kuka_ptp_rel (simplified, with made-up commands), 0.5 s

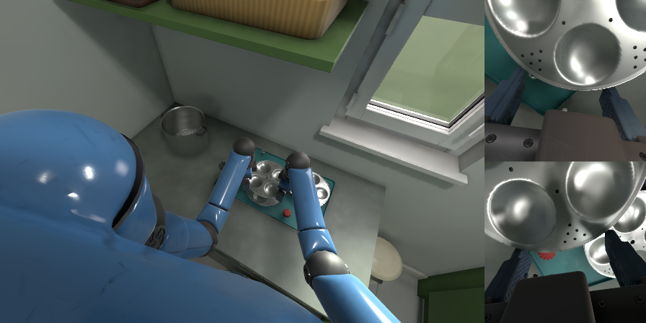R joints -35 30 67 -1 -92 -47, 536 99 121, 8 3 -100, 99 -13 7, 94. L joints 8 8 100 0 -103 -65, 497 275 123, 9 1 -100, -84 -54 -8, 94. Torso joints 752. Base. Camera 92 39 888, 50 31 -81, 53 -85 0

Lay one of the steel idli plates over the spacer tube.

R: PTP_REL {A1 0.29, A2 0.09, A3 -8.81, A4 -0.17, A5 9.07, A6 -0.70}
L: PTP_REL {A1 0.48, A2 -0.90, A3 -7.63, A4 0.19, A5 8.36, A6 -0.10}
L: GRIP(93.6)
